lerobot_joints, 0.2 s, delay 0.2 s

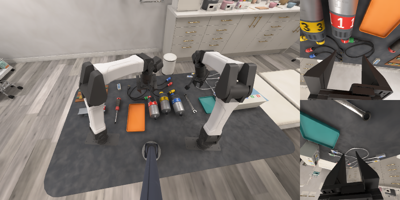R joints 4 21 86 64 117 40, 433 -322 98, 18 -43 -88, 64 74 -23, 32. L joints 44 20 81 68 107 52, 345 44 116, 33 8 -94, -17 99 3, 75. Camera -88 3 635, 58 3 -81, 5 -100 0
{"right_j1.pos": 4.5, "right_j2.pos": 20.5, "right_j3.pos": 86.2, "right_j4.pos": 63.8, "right_j5.pos": 116.6, "right_j6.pos": 40.2, "right_grip.pos": 43, "left_j1.pos": 44.2, "left_j2.pos": 20.1, "left_j3.pos": 81.2, "left_j4.pos": 67.8, "left_j5.pos": 106.7, "left_j6.pos": 51.9, "left_grip.pos": 100}

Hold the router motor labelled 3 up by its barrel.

{"right_j1.pos": 5.3, "right_j2.pos": 19.2, "right_j3.pos": 90.4, "right_j4.pos": 58.6, "right_j5.pos": 123.2, "right_j6.pos": 50.8, "right_grip.pos": 43, "left_j1.pos": 56.4, "left_j2.pos": 29.2, "left_j3.pos": 70.3, "left_j4.pos": 70.4, "left_j5.pos": 115.3, "left_j6.pos": 64.7, "left_grip.pos": 100}
